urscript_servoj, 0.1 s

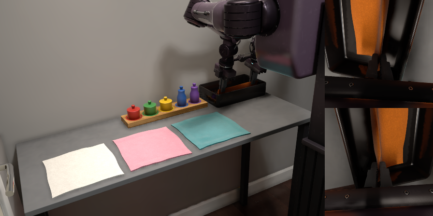R joints 91 44 -118 92 -54 -10 47, 537 -243 72, 21 -1 -98, 98 -1 21, 4. L joints 89 -6 -120 66 -59 -2 74, 541 -58 73, 22 0 -98, -98 1 -22, 4. Torso joints 794. Base. Camera -655 836 646, 83 -39 -41, -45 -89 -7
servoj([1.5796, 0.7722, -2.0657, 1.6065, -0.9371, -0.1765, 0.8266]) # right
rq_move(245) # right
servoj([1.5526, -0.1004, -2.0871, 1.1518, -1.0225, -0.0300, 1.2944]) # left
rq_move(245) # left
set_torso([0.794])
set_base([0.000, 0.000, 0.0000])

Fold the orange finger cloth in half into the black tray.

servoj([1.5619, 0.7440, -2.0877, 1.5668, -0.9261, -0.1436, 0.8240]) # right
rq_move(244) # right
servoj([1.5209, -0.1158, -2.0988, 1.1052, -1.0167, 0.0032, 1.2725]) # left
set_base([0.000, 0.000, 0.0003])
